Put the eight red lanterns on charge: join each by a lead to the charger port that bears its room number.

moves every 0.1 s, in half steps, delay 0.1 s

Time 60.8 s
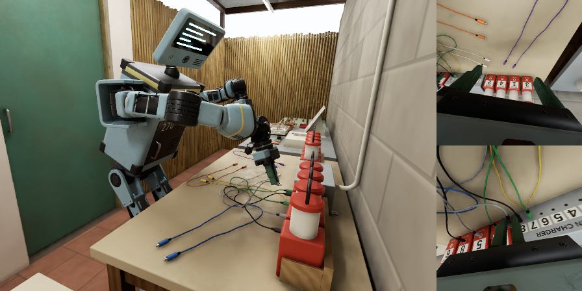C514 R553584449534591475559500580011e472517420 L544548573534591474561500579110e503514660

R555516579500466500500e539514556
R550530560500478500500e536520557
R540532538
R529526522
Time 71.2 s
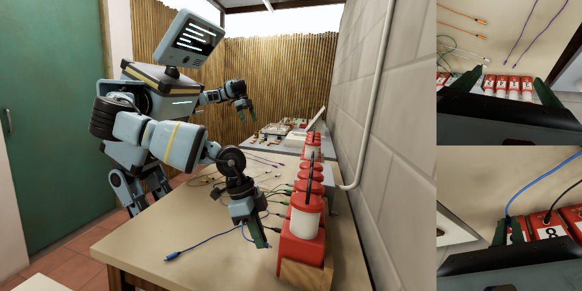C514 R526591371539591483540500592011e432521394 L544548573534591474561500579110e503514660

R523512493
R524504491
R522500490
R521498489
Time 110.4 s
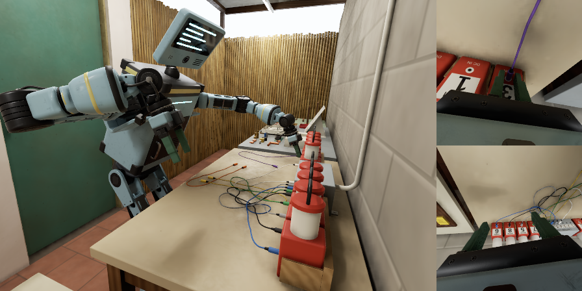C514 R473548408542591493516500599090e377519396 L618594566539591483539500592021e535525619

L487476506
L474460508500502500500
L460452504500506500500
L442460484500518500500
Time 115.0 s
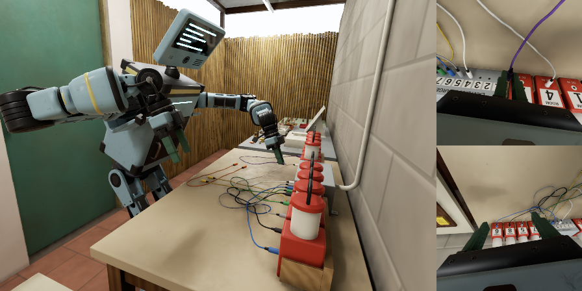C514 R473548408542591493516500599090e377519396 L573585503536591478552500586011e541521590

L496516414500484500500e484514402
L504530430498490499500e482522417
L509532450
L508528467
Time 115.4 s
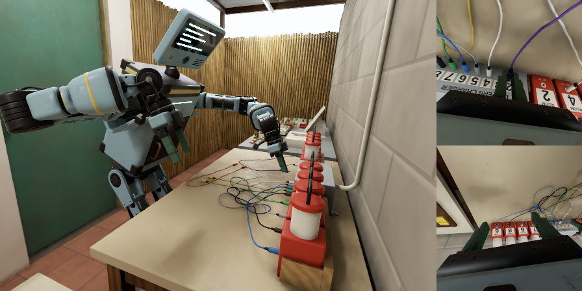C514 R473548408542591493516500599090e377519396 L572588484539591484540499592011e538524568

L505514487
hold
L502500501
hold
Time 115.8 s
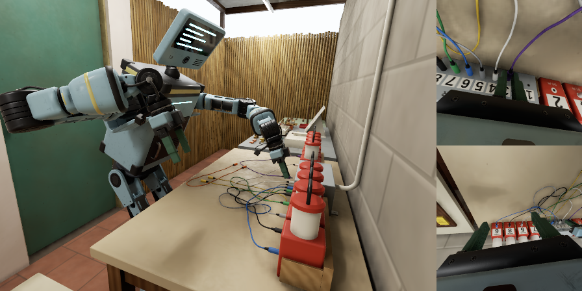C514 R473548408542591493516500599090e377519396 L573592480539590483540500592011e536527563

L503502499
L508508498
L515514495
L519512492
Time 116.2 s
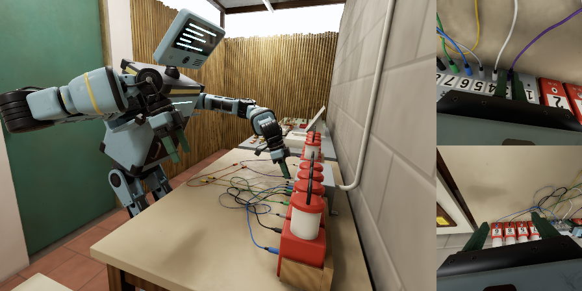C514 R473548408542591493516500599090e377519396 L574593480539590483540500592011e536527563

L521506489
L522502490
L524500491
L527500490
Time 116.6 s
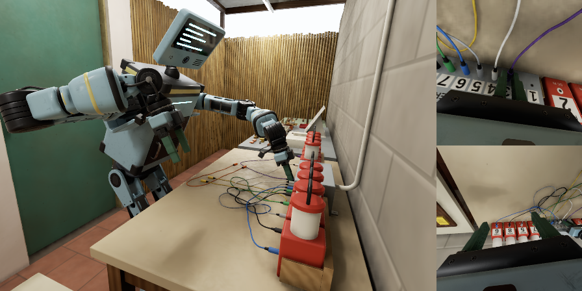C514 R472548408542591493516500599090e377519396 L577594478538591484540500592011e535529560

L529500490
hold
hold
L520498493
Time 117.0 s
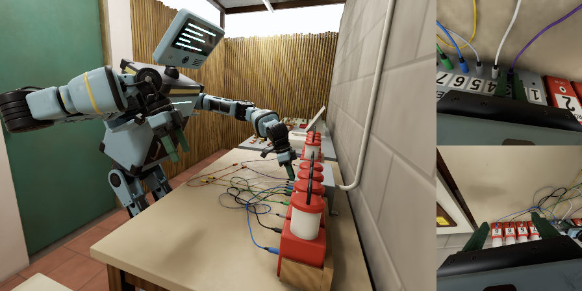C514 R472548408542591493516500599090e377519396 L579595477537592485540499592011e533530557

hold
L517498494
L508498498
L499496502
L496496502
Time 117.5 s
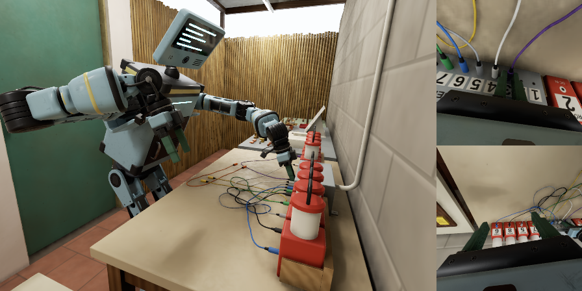C514 R473548408542591493516500599090e377519396 L579595477538591484540500592011e534530558

hold
hold
L497496501500500500510
hold
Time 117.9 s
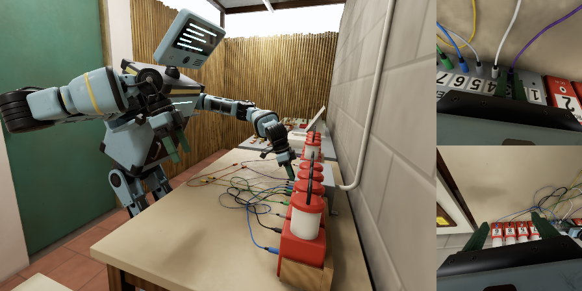C514 R473548408542591493516500599090e377519396 L579595477539590483540500592011e534530559

hold
hold
L499498502
L493486503
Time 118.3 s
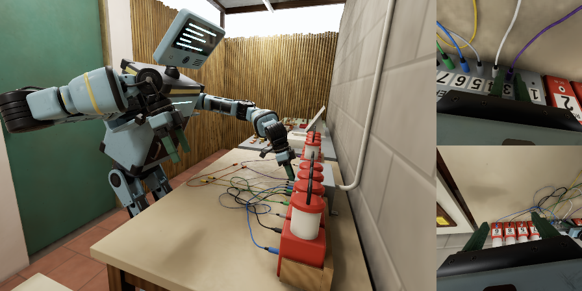C514 R473548408542591493516500599090e377519396 L579594477539590483540500592021e534529559

L484472507e508476514
L471456510500508500500
L460448513500518500500
L452464511502538501500
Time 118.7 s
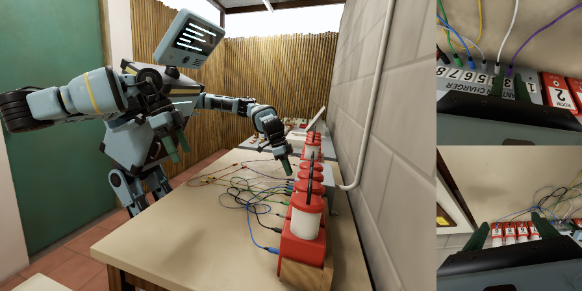C514 R473548408542591493516500599090e377519396 L574587479539590482543500590021e536525563

L447486508502556501500
L446500505502564501500e511498551
L446500505499566502500e510498546
L446500505499566502500e507500539
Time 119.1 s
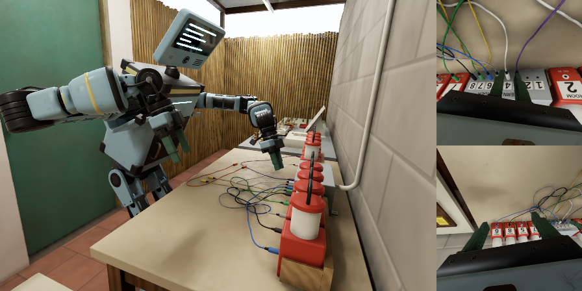C514 R473548408542591493515500599090e377519396 L563584480528591468575499566021e539523573

L445500507500566500500
L445500507502566501500
L444502508502566501500
L444500508499566502500
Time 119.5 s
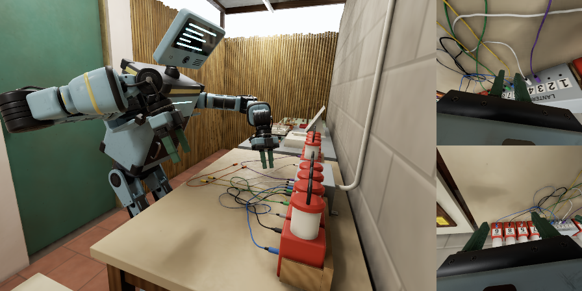C514 R473548408542591493516500599090e377519396 L551583482510591459597499522021e540523581

L444502511499566502500e502506513
L444500511500566500500
L444500511500568500500
L444500511502568501500
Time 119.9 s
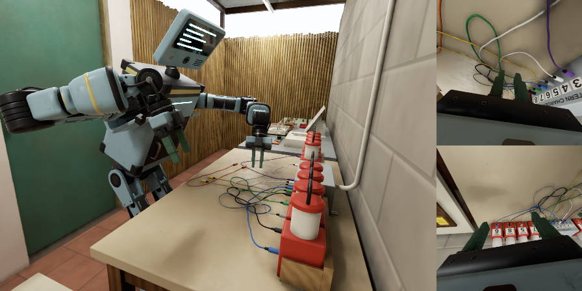C514 R473548408542591493516500599090e377519396 L539584484490591459597499474021e541525584

L445502514502566501500
L445498514500566500500
L447500515500566500500e498504480
L447500515500568500500e497500475
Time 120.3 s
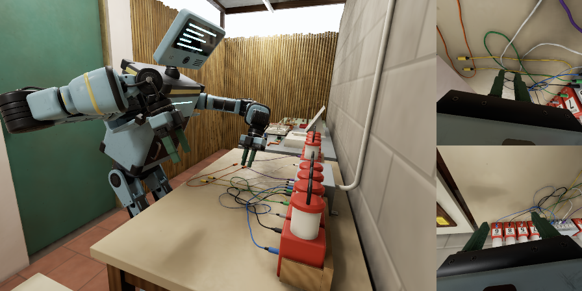C514 R473548408542591493516500599090e377519396 L527584487471591469573500431021e540528582

L449500516502568501500e496502472
L448500518502566501500e495504469
L449502516500566500500e493504468
L450500517500566500500e493502465
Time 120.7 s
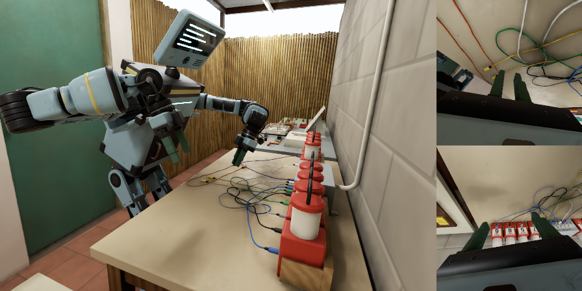C514 R473548408542591493516500599090e377519396 L516584491460591487531500405021e539528576

L450500517502566501500e490500462
L452500518502566501500e490500459
L453502516500564500500e489500461
L448524518500552500500e489512468
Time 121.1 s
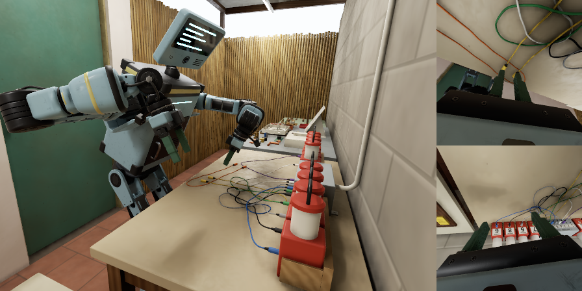C514 R473548408542591493516500599090e377519396 L506584494459591507483500402021e537528568

L446540517500538500500e489522475
L458544512502520501500e492524486
L475534506
L487518502
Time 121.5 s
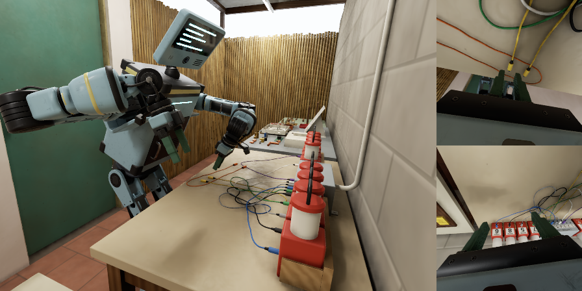C514 R473548408542591493516500599090e377519396 L496591497462591517460501408021e535532563

L495506501
hold
hold
L496516500500498500500
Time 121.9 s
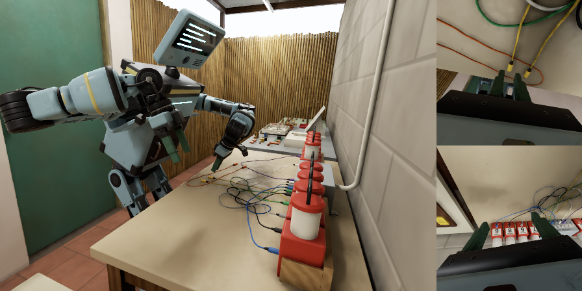C514 R473548408542591493516500599090e377519396 L495593497462591517460500408021e535534563

L492532502500496500500
L488540504500496500500
L488540504
L489536503
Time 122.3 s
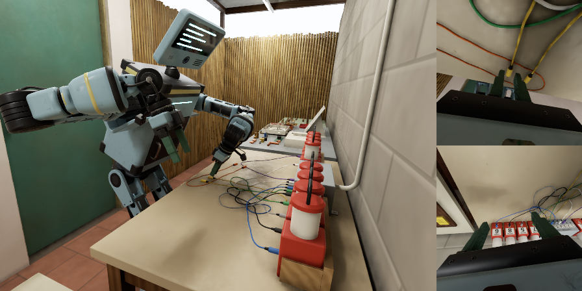C514 R473548408542591493516500599090e377519396 L493599498461591517462501407021e534537563

L493526500
L496514502
hold
hold
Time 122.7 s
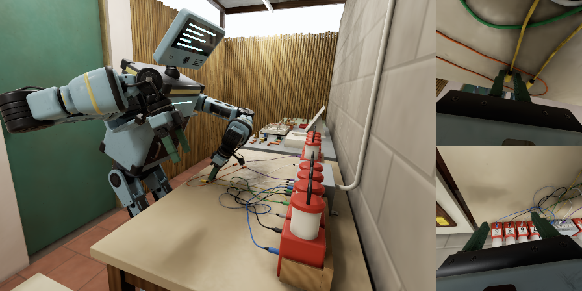C514 R473548408542591493516500599090e377519396 L491603498461591516462500407021e534540563

L499502502
L499498502500500500479
hold
hold
hold
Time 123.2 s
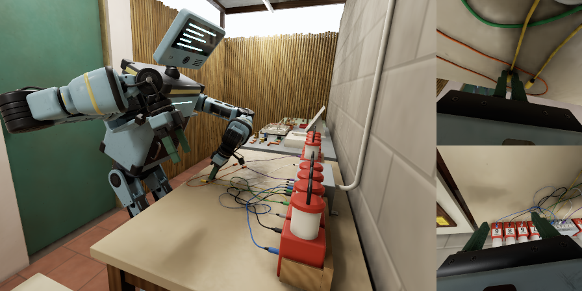C514 R473548408542591493516500599090e377519396 L491603498461591516462500407011e534540563

L503496499
L504484500
L506466501e508474502
L512440503500498500500
L521424503500492500500
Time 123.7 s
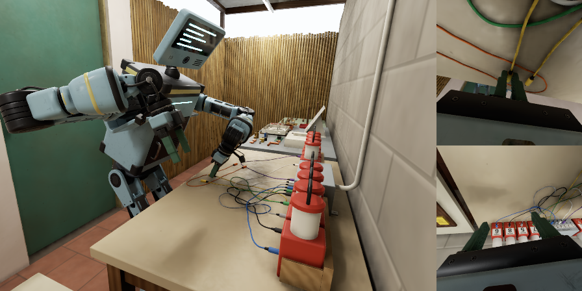C514 R473548408542591493516500599090e377519396 L492599499461591516462500407011e535538564

L537434504500472500500
L551456505502452501500
L558478504500438500500e516486563
L558492504500434500500e512490565
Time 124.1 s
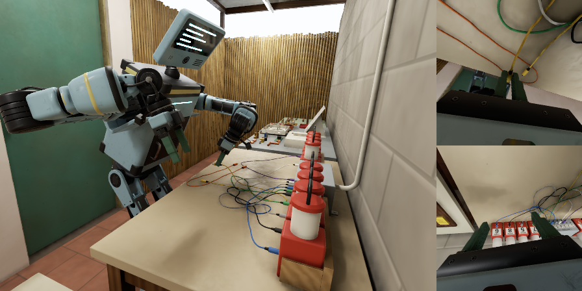C514 R473548408542591493516500599090e377519396 L500586499459591508481500402011e538531571

L558500504500432500500e510494564
L558502504500434500500
L559500503498434499500
L561498504498432499500
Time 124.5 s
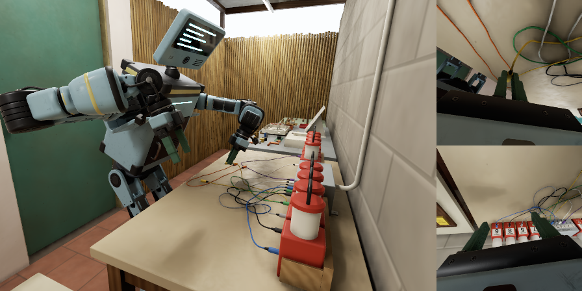C514 R473548408542591493515500599090e377519396 L512585500460591488530501405011e540530584

L561500506500432500500
L562500505500434500500e498490546
L564500506500434500500e499486541
L564500506500432500500e497488536
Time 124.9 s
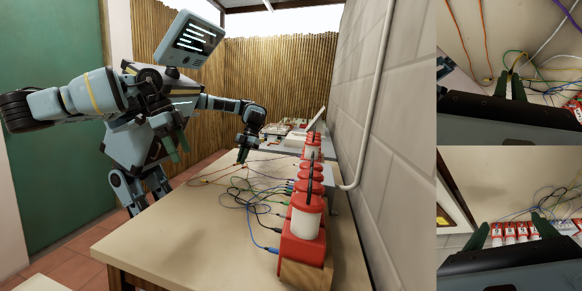C514 R473548408542591493516500599090e377519396 L526585501471591470572500431011e540529595

L563502507500432500500e498492531
L565498508499432497500
L566500511501432498500
L567498509500432500500
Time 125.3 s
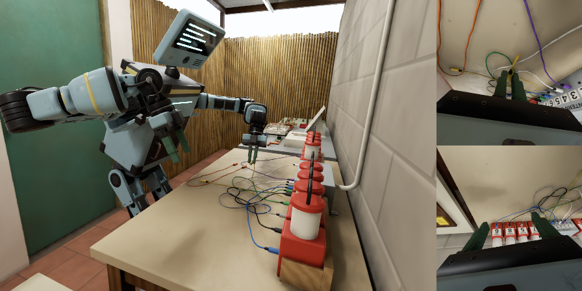C514 R473548408542591493516500599090e377519396 L539585503489591459597500474011e540527602

L566500511500432500500
L566500511500432500500
L566500514500432500500e501492494
L566500514501432498500e502492489
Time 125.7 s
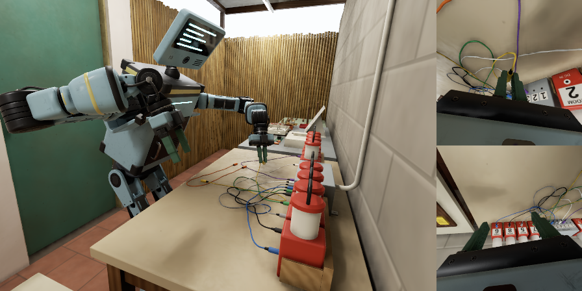C514 R473548408542591493516500599090e377519396 L553585505510591459597500524011e539526604

L563500515499432497500e502496485
L563500515498432499500e503498483
L562500516500434500500
L563500515500436500500
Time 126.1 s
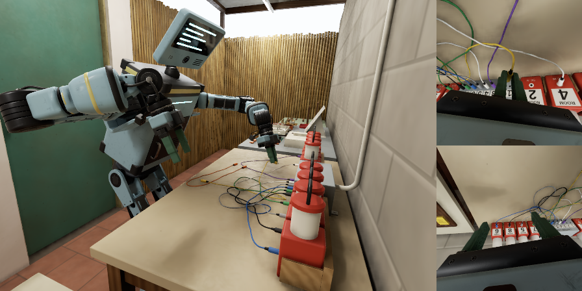C514 R473548408542591493516500599090e377519396 L567585508529590469573500568011e540525602

L566514511500446500500
L565530508500462500500
L552534506501480498500
L536528503
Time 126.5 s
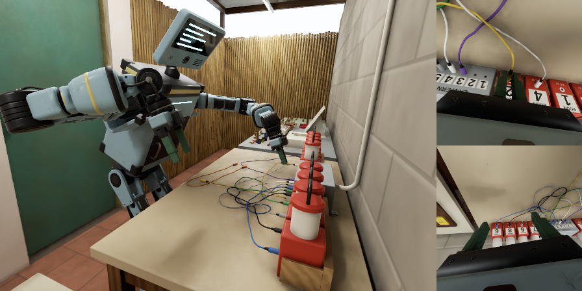C514 R473548408542591493516500599090e377519396 L581588511538591482542500591011e540527595

L516514500
L504504500
L500500500
hold
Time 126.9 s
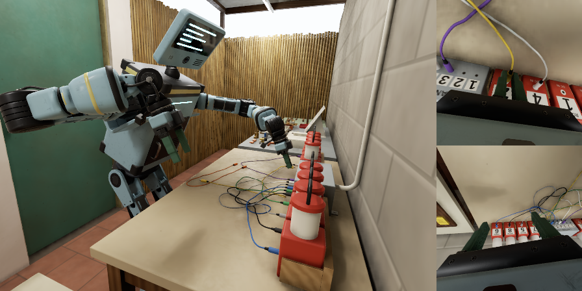C514 R473548408542591493516500599090e377519396 L586592511539590484539500592011e540529593

hold
L501502498
L508508495
L514516492
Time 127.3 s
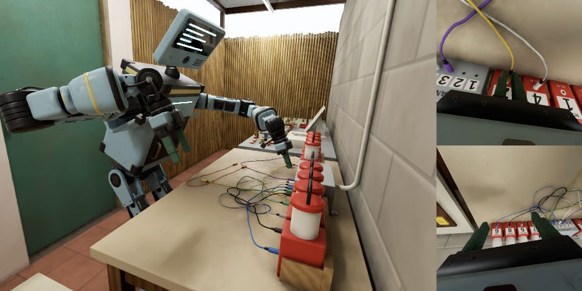C514 R473548408542591493516500599090e377519396 L586592511539590484539499592011e540529593

L520514491
L523508488
L523500488e501496479
L522498490e500494481
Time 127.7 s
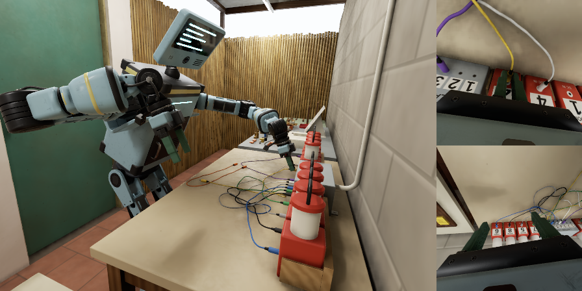C514 R473548408542591493516500599090e377519396 L590595509539591484539499592011e540531589

L528500489498500499500e500498481
L528500489
L521500492
hold
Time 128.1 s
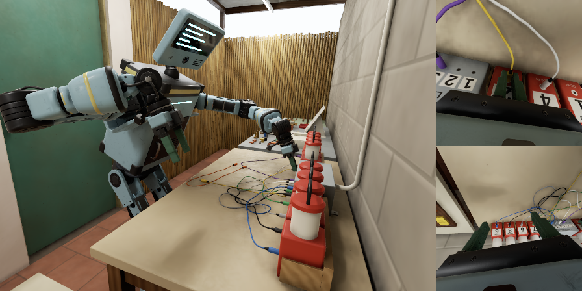C514 R472548408542591493515500599090e377519396 L592595508537592484539500592011e540530585

hold
hold
L509498496
L500496500
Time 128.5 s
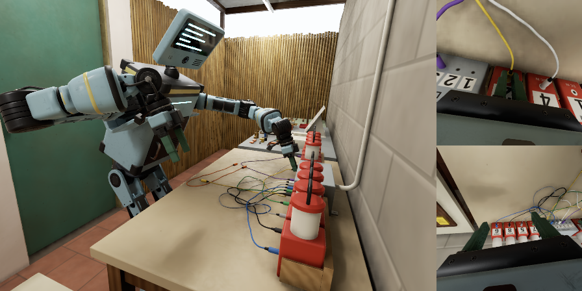C514 R472548408542590493516500599090e377519396 L592595508537592485539499592011e540530585

L497496501
hold
hold
hold
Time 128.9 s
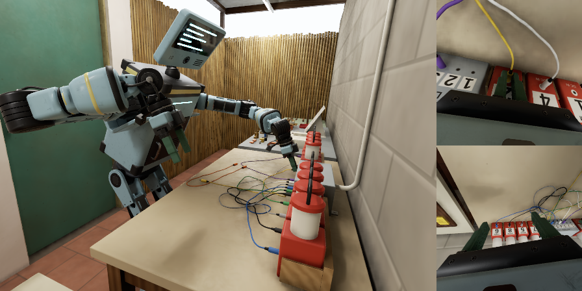C514 R473548408542591493516500599090e377519396 L592595508539591484539500592011e540530587

L498496499500500500510
hold
hold
hold
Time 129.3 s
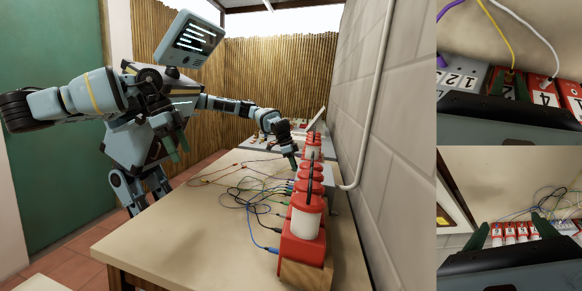C514 R473548408542591493516500599090e377519396 L592594508539591483539500592021e540530587

L499498502
L492488505
L484472507500502500500
L469456509500508500500
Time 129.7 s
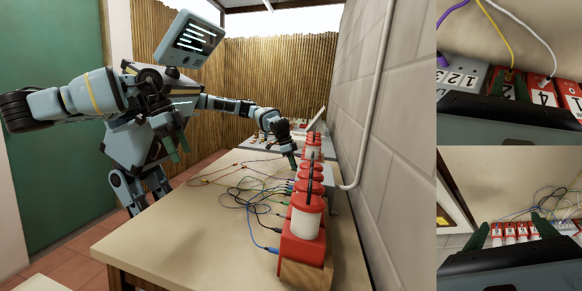C514 R473548408542591493516500599090e377519396 L591592509539591483540500592021e540530588

L455448506500516500500
L442464496500536500500e501476538
L434486482500556500500
L432498478500564500500
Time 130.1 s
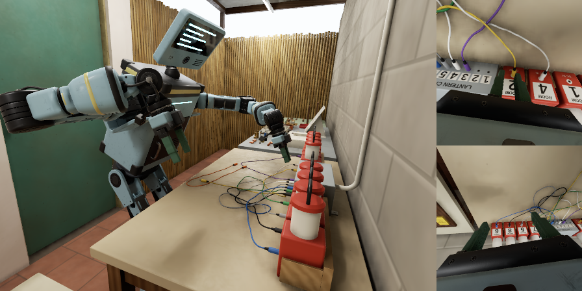C514 R473548408542591493515500599090e377519396 L582584509536590478552500585021e541525595

L430500477500566500500
L429500479502566501500
L429500479501566503500e498498511
L429500479499566502500
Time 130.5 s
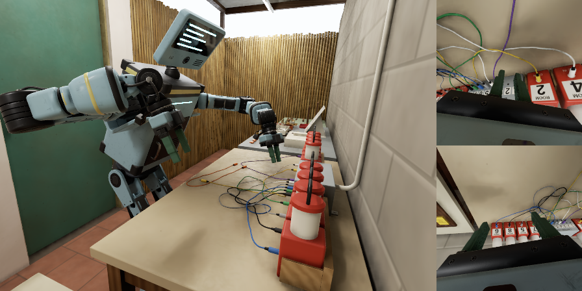C514 R473548408542591493516500599090e377519396 L565584504520591463589499546021e540526600

L431500480500566500500
L428502480500568500500
L430500481500568500500
L429500483502566501500e501504482
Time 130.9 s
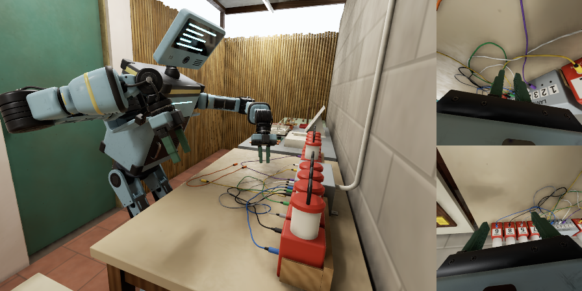C514 R473548408542591493516500599090e377519396 L552584500502591458600499504021e540526600

L429500483502566501500e502502473
L428500485500566500500e502504469
L429500486499566502500e501508463
L429500486499568502500e500508458
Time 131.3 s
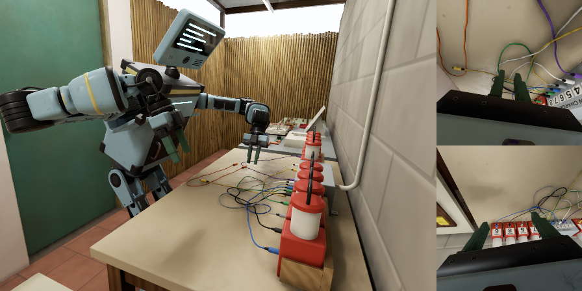C514 R473548408542591493516500599090e377519396 L535584496480591463587499452021e540527595

L431498487500566500500
L430500488502566501500
L433500488502566501500
L433502488500566500500
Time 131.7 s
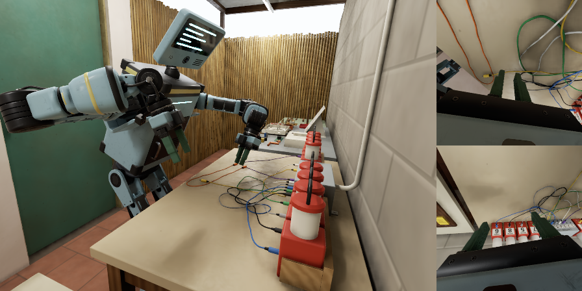C514 R473548408542591493516500599090e377519396 L520584493464591478554500416021e540529585

L433500488500566500500e490500438
L434500489500566500500e488496435
L436498490500566500500e484498432
L436500490500566500500e481502430
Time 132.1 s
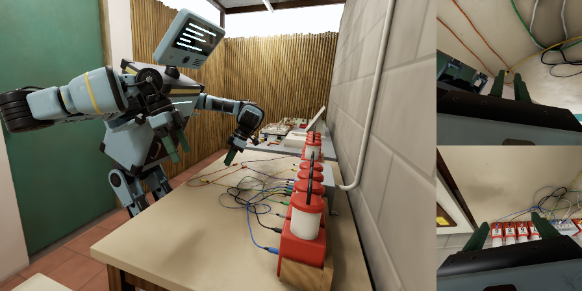C514 R473548408542591493516500599090e377519396 L506584491458591497508500400021e538530571

L436504490500564500500e477502430
L437524488500550500500e474510438
L440540487500534500500
L454544491502518501500
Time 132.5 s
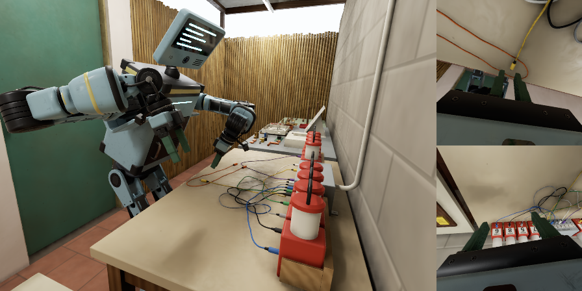C514 R473548408542591493516500599090e377519396 L492587488461591514466500406021e533531557

L474534494500506500500
L488518497
hold
L500500500
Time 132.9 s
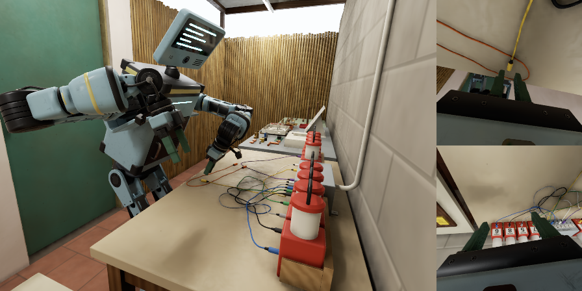C514 R473548408542591493516500599090e377519396 L486593487461591516461500408021e530535552

hold
L500502500
L497516501500498500500
L495530501
L492538502500496500500
L491538504
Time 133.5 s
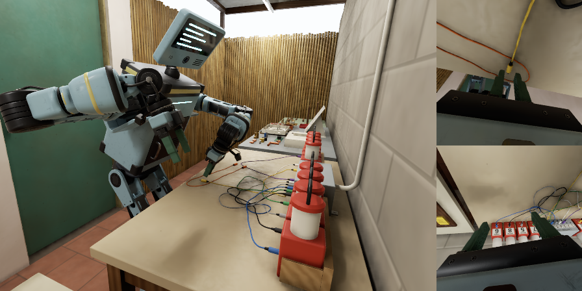C514 R473548408542591493516500599090e377519396 L486596487461591516462500407021e530537552

L491534504
L493526503
L497514501
hold
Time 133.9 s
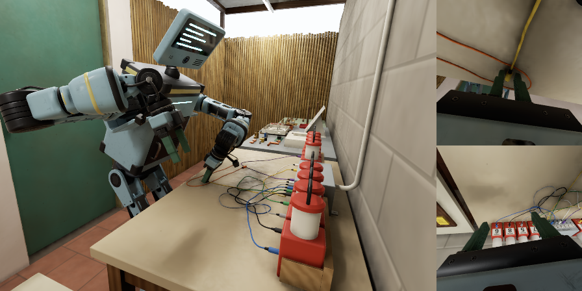C514 R473548408542591493516500599090e377519396 L484603488461591515463500407021e529541553

hold
L500500500
L500498500500500500479
hold
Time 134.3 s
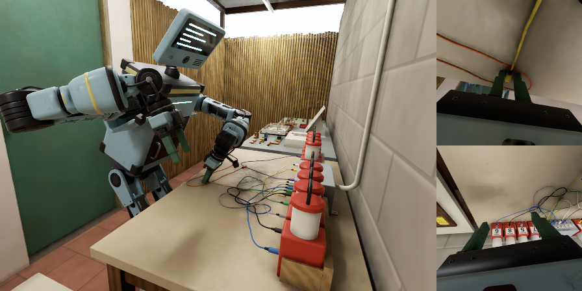C514 R473548408542591493516500599090e377519396 L484603488461591515463500407021e529541553

hold
hold
L500496500
L503484499e505484499
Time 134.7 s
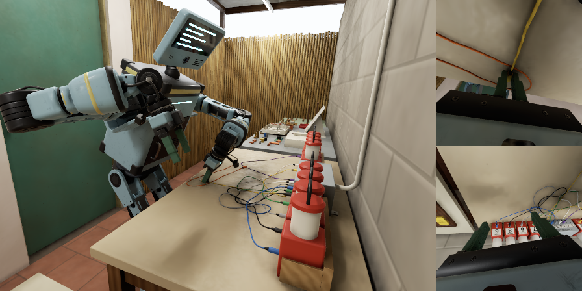C514 R473548408542591493516500599090e377519396 L484603488461591515463500407011e529541553

L507466500
L513442501500498500500
L521426501500492500500
L536434498502472501500
